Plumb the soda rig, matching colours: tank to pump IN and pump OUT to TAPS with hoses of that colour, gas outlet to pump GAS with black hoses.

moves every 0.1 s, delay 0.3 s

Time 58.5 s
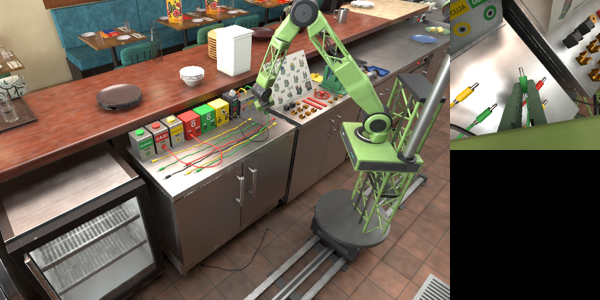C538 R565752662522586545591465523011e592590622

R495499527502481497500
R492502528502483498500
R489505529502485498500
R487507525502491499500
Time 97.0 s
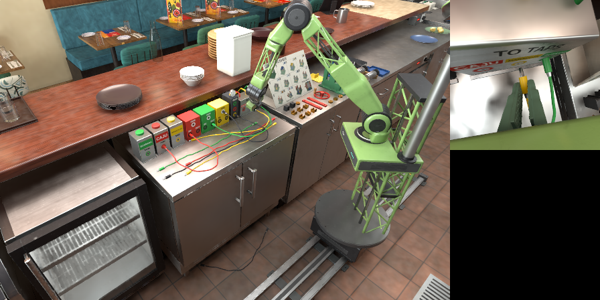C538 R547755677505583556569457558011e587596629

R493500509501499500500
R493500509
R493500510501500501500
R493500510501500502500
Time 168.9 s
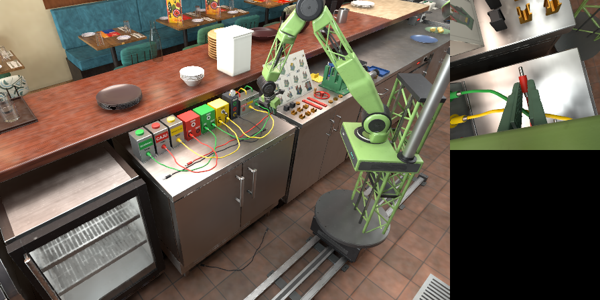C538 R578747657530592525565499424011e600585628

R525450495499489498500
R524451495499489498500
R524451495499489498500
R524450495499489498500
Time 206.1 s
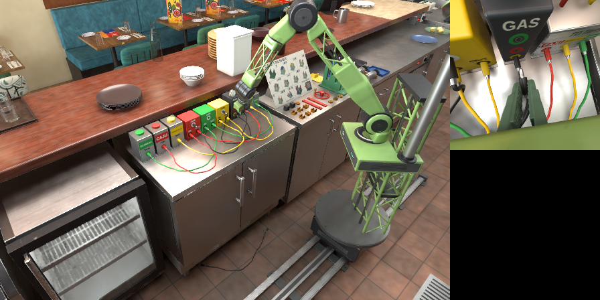C538 R524745651496588547573471561012e589591611

hold
hold
hold
hold
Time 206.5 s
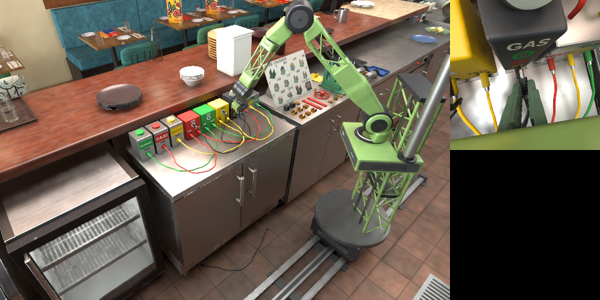C538 R522747655495588547573470562012e586594614

hold
R498499502
R496499504
R494499506
R493500508
R493500509
R493500510501499501500
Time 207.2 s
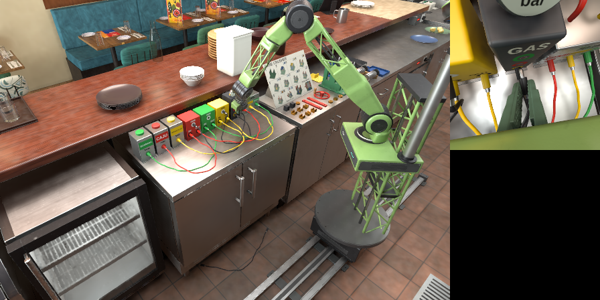C538 R521746656495588547573470562012e586594615

R490500513
R488500515502499503500
R486501517503499503500
R487501516
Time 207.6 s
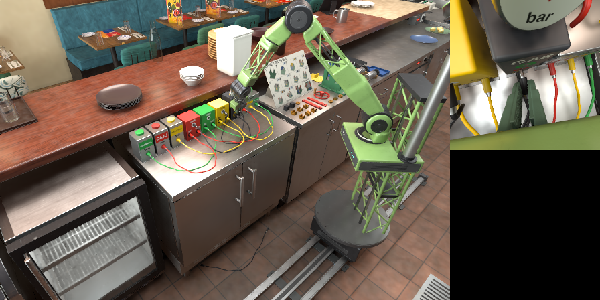C538 R520746657496588547573470562012e585595616

R493500510503499502500
R495499508
R497499504501500501500
R499499500500500500500
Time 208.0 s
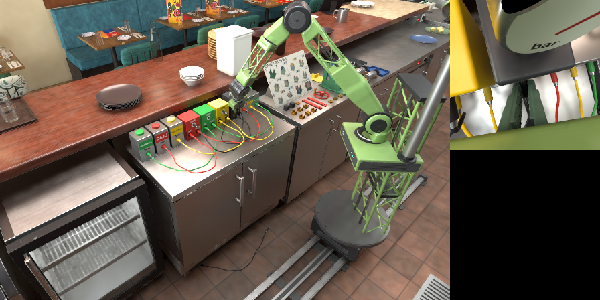C538 R517747660495588547573471562012e584596618

R500498498
R502498498
R502498498
hold
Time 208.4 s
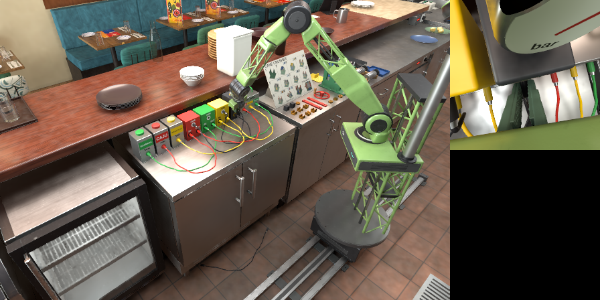C538 R517747660495588547573471562012e585596618

hold
R502498497500500499510
R502498497500500499509
hold
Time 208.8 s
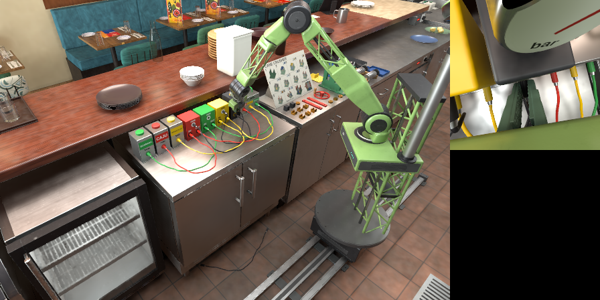C538 R517747660495588547573471562012e585596618

hold
hold
hold
R500494496
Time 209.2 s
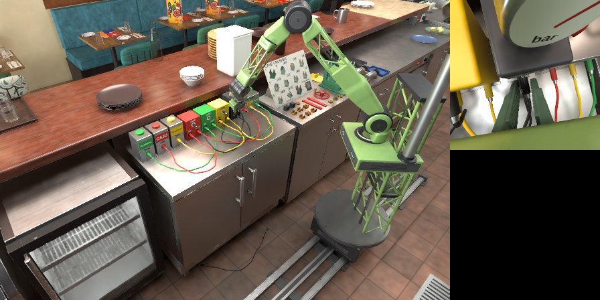C538 R517746659495588547572470562021e585595617

R501483488
R501475475499499502500
R501475461497498504500
R500480450496497504500
R500483446495497505500
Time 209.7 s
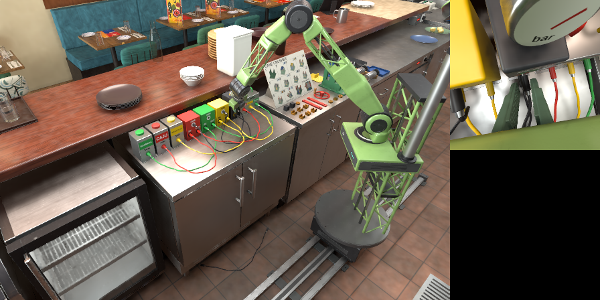C538 R518743657495588547572470562021e587593615

R499485444494496505500
R500485444494496505500
R499485443494496506500
R500485444494496505500
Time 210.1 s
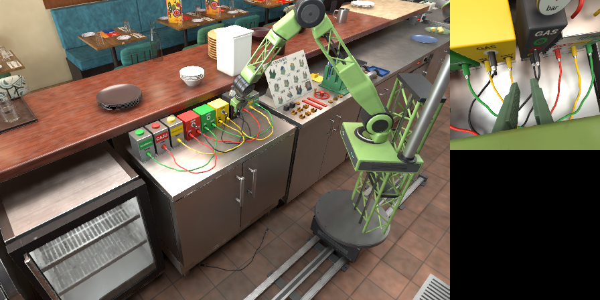C538 R518734638488590543572478566021e595585604

R500485444494496505500
R499485445494497505500
R500487452495497504500
R500490463496497503500
